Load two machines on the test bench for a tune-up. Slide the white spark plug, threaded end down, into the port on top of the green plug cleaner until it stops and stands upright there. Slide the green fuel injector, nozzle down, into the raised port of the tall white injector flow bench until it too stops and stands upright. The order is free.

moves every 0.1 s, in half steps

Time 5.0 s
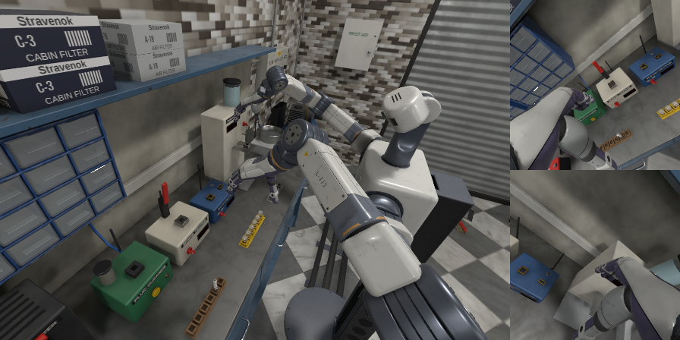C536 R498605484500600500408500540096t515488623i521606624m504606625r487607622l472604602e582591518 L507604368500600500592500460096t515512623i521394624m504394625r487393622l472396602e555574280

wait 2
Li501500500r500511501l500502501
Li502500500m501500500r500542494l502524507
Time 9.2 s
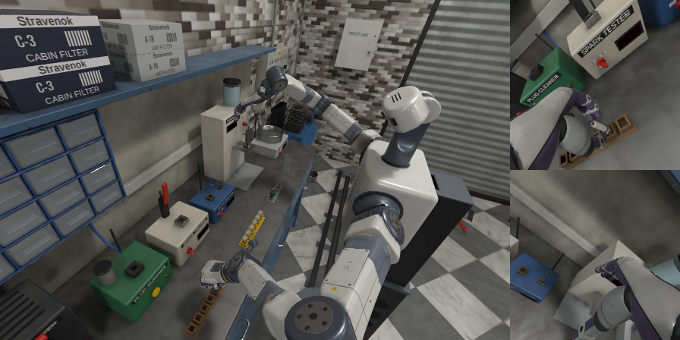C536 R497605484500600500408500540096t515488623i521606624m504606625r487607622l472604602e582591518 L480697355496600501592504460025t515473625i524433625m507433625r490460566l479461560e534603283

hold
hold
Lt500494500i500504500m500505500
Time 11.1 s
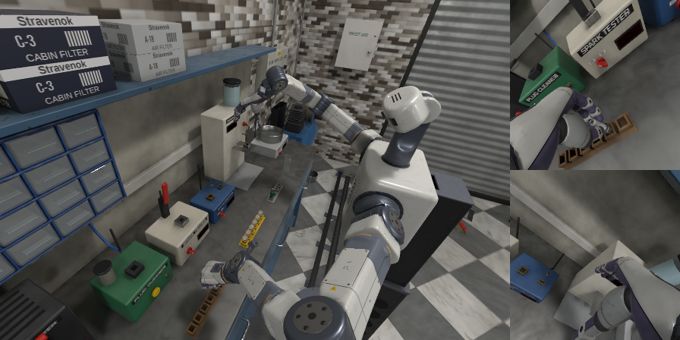C536 R498605484500600500408500540096t515488623i521606624m504606625r487607622l472604602e582591518 L480698355496600501592504460002t515460624i524442625m506445625r490460562l479461555e534604283

hold
L500490500t500492497i499506498r500499497l500499498
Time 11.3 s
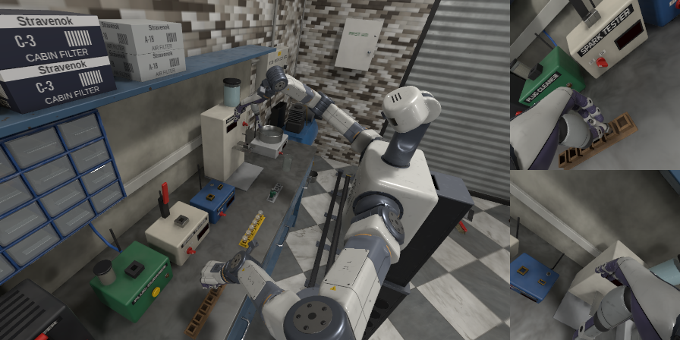C536 R498605484500600500408500540096t515488623i521606624m504606625r487607622l472604602e582591518 L480698355496600501592504460002t515460624i524442625m506445625r490460559l479460554e534604283

L500472500
L497448499
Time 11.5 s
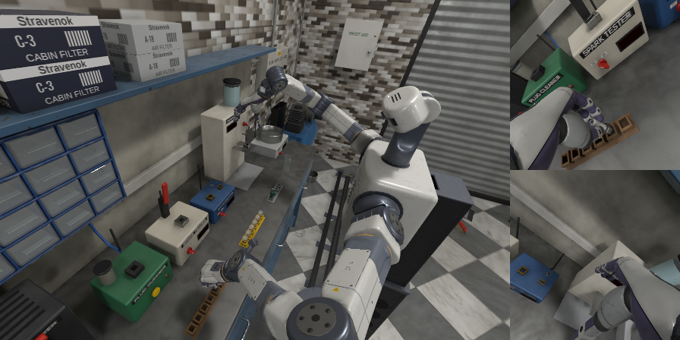C536 R497605484500600500408500540096t515488623i521606624m504606625r487607622l472604602e582591518 L480695355496600501592504460002t515460624i524442625m506446625r491459558l479460553e535603282

L493428498m500503499r499499499l500499499
L484410498
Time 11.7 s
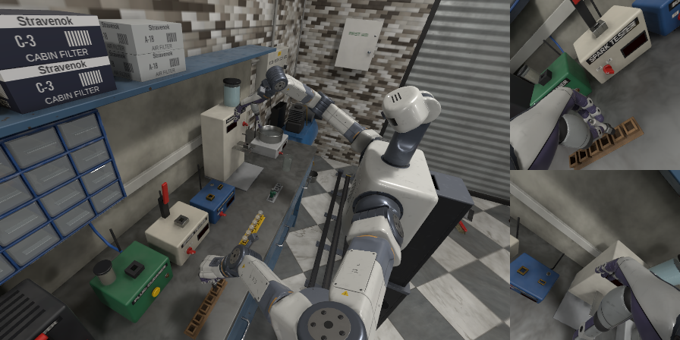C536 R498605484500600500408500540096t515488623i521606624m504606625r487607622l472604602e582591518 L479688355496600501592504460002t515460624i524442625m506446625r490459557l478459552e538602280

L471398498
L460390496500500500500t499492497r500499499
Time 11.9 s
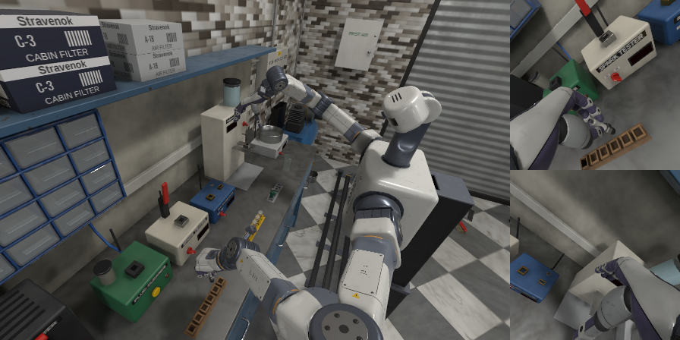C536 R498605484500600500408500540096t515488623i521606624m504606625r487607622l472604602e582591518 L477680355496600502592504460002t515460624i524442625m506446625r490458557l478459552e540600278

L453390495
L441396493
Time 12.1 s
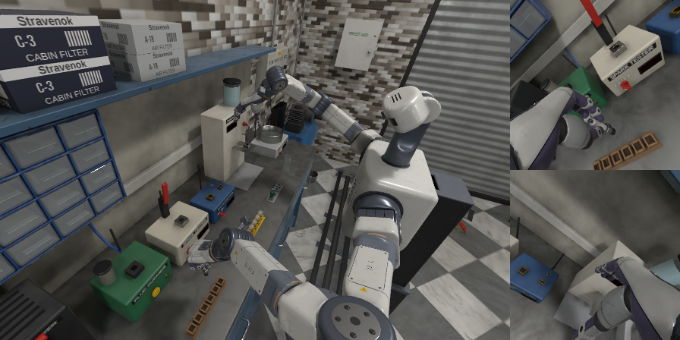C536 R497605484500600500408500540096t515488623i521606624m504606625r487607622l472604602e582591518 L473670354496600502592504460001t515460624i524442625m506445625r490458557l478459552e542595279

L428408492
L412424489
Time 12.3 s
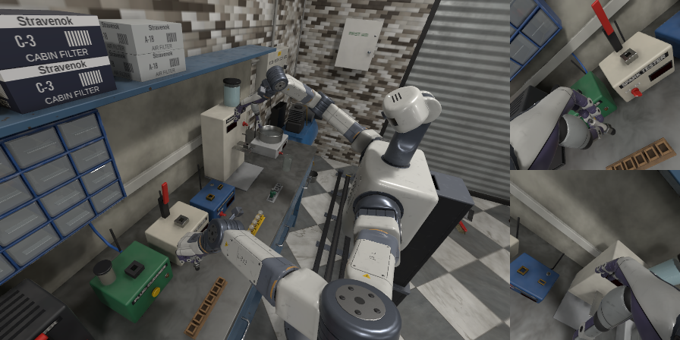C536 R498605484500600500408500540096t515488623i521606624m504606625r487607622l472604602e582591518 L464659353496600501592504460001t515460624i524442625m506445625r490458557l478459552e541588282

L399446488
L387468486
